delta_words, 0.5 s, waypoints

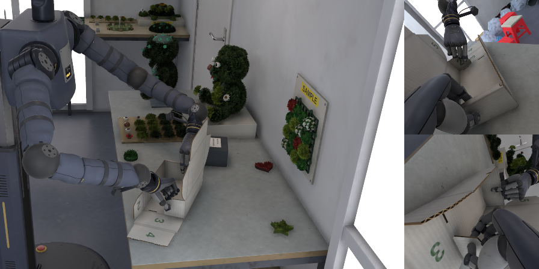R -29 1003 1453, 54 84 -4, 8 0 100, 0, tips 17 38 106, 20 53 107, 6 45 63, -10 43 57, -22 42 51. L 5 988 1676, -4 98 -18, 16 19 97, 0, tips 14 -36 124, 17 -54 124, 6 -45 63, -10 -42 57, -22 -41 52. Base. Camera 1038, 3 45 89, 100 -7 0

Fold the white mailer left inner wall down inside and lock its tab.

R right 0 tipaway 0 open 1t501504498i500497499m500500501r500500500l500500501 L left 3 up 1 away 2 tipaway 0t504473488i505523488m500500499r499499499l501500500 B500500500
